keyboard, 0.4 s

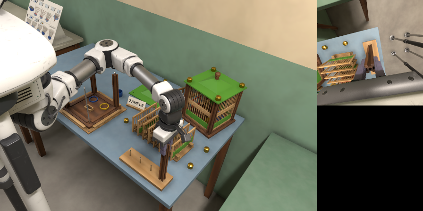R 73 692 608, 0 100 0, -63 0 -77, 22. Base. Camera 889, 4 63 78, 100 -7 0

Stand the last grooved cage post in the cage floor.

> a4 r40 w4 x21
